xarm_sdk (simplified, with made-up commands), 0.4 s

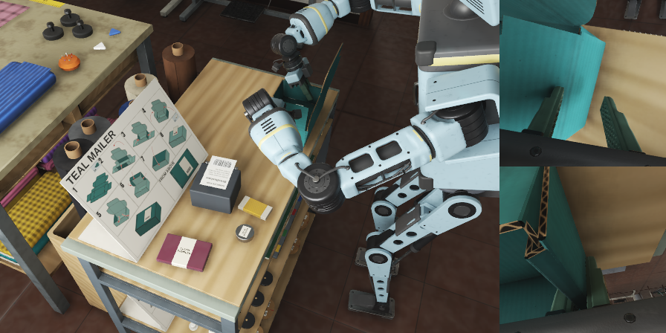R 418 -169 864, -53 7 -85, -9 -100 -3, 9. L 465 84 923, -19 -53 -83, 8 83 -55, 45. Base. Camera 256 1083 1895, 20 -63 -75, -96 -29 0
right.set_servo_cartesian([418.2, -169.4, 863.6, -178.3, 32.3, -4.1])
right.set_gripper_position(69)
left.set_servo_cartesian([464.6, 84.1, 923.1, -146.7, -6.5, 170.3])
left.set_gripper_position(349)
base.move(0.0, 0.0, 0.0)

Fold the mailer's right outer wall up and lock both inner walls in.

right.set_servo_cartesian([416.3, -171.0, 857.6, -179.8, 32.7, -4.7])
right.set_gripper_position(0)
left.set_servo_cartesian([461.2, 48.4, 917.7, -144.4, -6.5, 170.0])
left.set_gripper_position(351)
base.move(0.0, -0.1, 0.0)
